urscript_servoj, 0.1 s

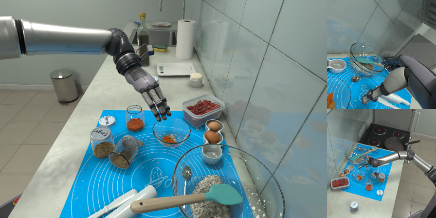R joints 138 50 17 63 74 79 -66, 504 -597 187, 16 -34 -93, -32 -90 28, 81, tips 13 -10 103, 18 89 104, 3 90 105, -11 90 102. Torso joints 787. Camera 221 -879 472, 59 55 -59, 70 -72 3
servoj([2.4137, 0.8779, 0.3029, 1.0972, 1.2911, 1.3733, -1.1515])
rq_move(0)
set_thumb([0.013, -0.010, 0.103])
set_index([0.018, 0.089, 0.104])
set_middle([0.003, 0.090, 0.105])
set_ring([-0.011, 0.090, 0.102])
set_torso([0.787])

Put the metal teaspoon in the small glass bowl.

servoj([2.4367, 0.8957, 0.3063, 1.1200, 1.3189, 1.3689, -1.2755])
rq_move(28)
set_thumb([0.013, 0.007, 0.107])
set_index([0.018, 0.080, 0.107])
set_middle([0.003, 0.084, 0.106])
set_ring([-0.011, 0.085, 0.102])
